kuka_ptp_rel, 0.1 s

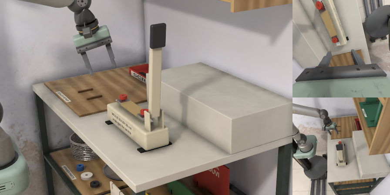R joints -21 -13 -25 119 -7 58 105, 409 -57 193, 25 -4 -97, -93 27 -25, 64. Torso joints 392. Base. Camera -122 -1436 645, 41 84 -36, 89 -46 -4

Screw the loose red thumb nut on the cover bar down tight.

PTP_REL {A1 -0.48, A2 -2.65, A3 1.33, A4 1.01, A5 -1.59, A6 -0.20, A7 -0.98}
